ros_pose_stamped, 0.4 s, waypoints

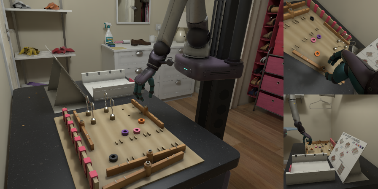R 366 114 842, -14 -3 -99, 97 21 -14, 32, tips 15 23 124, 24 70 125, 6 70 125, -10 40 66, -21 39 59. Base. Camera 649 987 1223, -27 -89 -37, -96 27 3
pose: {position: {x: 0.3664, y: 0.1144, z: 0.8421}, orientation: {x: -0.624, y: -0.778, z: 0.055, w: 0.043}}
gripper: {position: 0.0317}
thumb: {thumb_x: 0.0152, thumb_y: 0.0235, thumb_z: 0.1241}
index: {index_x: 0.0238, index_y: 0.0698, index_z: 0.1250}
middle: {middle_x: 0.0060, middle_y: 0.0704, middle_z: 0.1248}
ring: {ring_x: -0.0101, ring_y: 0.0404, ring_z: 0.0658}
little: {little_x: -0.0214, little_y: 0.0388, little_z: 0.0592}
base: {forward: 0.0000, left: 0.0000, turn_left: 0.000}

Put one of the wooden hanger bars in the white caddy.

pose: {position: {x: 0.3651, y: 0.1163, z: 0.8350}, orientation: {x: -0.624, y: -0.778, z: 0.055, w: 0.044}}
gripper: {position: 0.0335}
thumb: {thumb_x: 0.0152, thumb_y: 0.0223, thumb_z: 0.1242}
index: {index_x: 0.0238, index_y: 0.0706, index_z: 0.1252}
middle: {middle_x: 0.0059, middle_y: 0.0713, middle_z: 0.1249}
ring: {ring_x: -0.0101, ring_y: 0.0406, ring_z: 0.0657}
little: {little_x: -0.0213, little_y: 0.0388, little_z: 0.0601}
base: {forward: 0.0001, left: 0.0001, turn_left: 0.000}
